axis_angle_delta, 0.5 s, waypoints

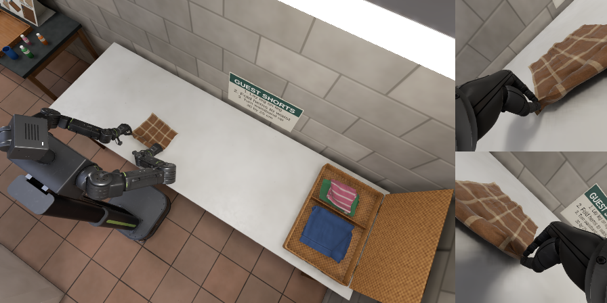R 411 -99 42, 17 3 -98, 99 0 17, 2, tips 13 22 104, 16 34 102, 5 38 53, -8 36 47, -18 35 43. L 412 130 43, 18 -4 -98, -98 0 -18, 0, tips 14 -28 105, 15 -40 104, 5 -38 53, -9 -36 47, -18 -35 42. Base. Camera 147 -751 1583, 30 16 -94, 53 -85 3

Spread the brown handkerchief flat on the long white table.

right position: -1.1 0.0 -2.7; rotation: 0.01 1.00 0.00 10.0; gripper: 0.0; thumb: 0.0 1.4 -0.4; index: 0.1 -1.0 -0.5; middle: 0.0 0.0 0.0; ring: 0.0 0.0 0.0; little: 0.0 0.0 0.0
left position: -1.0 0.0 -2.7; rotation: -0.01 1.00 0.00 9.8; gripper: 0.0; thumb: 0.0 -1.8 -0.6; index: 0.3 1.5 -0.8; middle: 0.0 0.0 0.0; ring: 0.0 0.0 0.0; little: 0.0 0.0 0.0
base: 0.0 0.0 0.0
